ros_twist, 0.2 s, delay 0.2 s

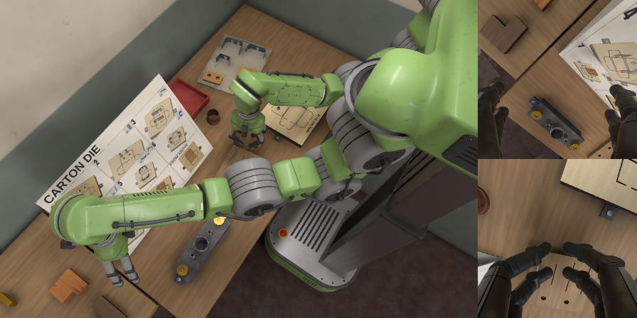R 361 134 64, 0 -1 -100, -93 -38 1, 12, tips 19 -14 146, 18 14 146, -18 14 146, -18 -14 147. L 402 581 164, 0 0 -100, 71 -71 0, 126, tips 18 74 147, 18 -74 147, -18 -74 147, -18 74 147. Base. Camera 95 561 979, 25 -35 -90, -82 -57 0

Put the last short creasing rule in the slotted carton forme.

right_twist: {linear: {x: 0.020, y: 0.079, z: -0.040}, angular: {x: 0.00, y: -0.04, z: -0.23}}
right_gripper: {position: 0.013}
right_thumb: {thumb_x: 0.000, thumb_y: 0.000, thumb_z: 0.000}
right_index: {index_x: 0.000, index_y: 0.000, index_z: 0.000}
right_middle: {middle_x: 0.000, middle_y: 0.000, middle_z: 0.000}
right_ring: {ring_x: 0.000, ring_y: 0.000, ring_z: 0.000}
left_twist: {linear: {x: 0.000, y: 0.000, z: 0.000}, angular: {x: 0.00, y: 0.00, z: 0.00}}
left_gripper: {position: 0.126}
left_thumb: {thumb_x: 0.000, thumb_y: 0.000, thumb_z: 0.000}
left_index: {index_x: 0.000, index_y: 0.000, index_z: 0.000}
left_middle: {middle_x: 0.000, middle_y: 0.000, middle_z: 0.000}
left_ring: {ring_x: 0.000, ring_y: 0.000, ring_z: 0.000}
cmd_vel: {linear: {x: 0.000, y: 0.000}, angular: {z: 0.00}}
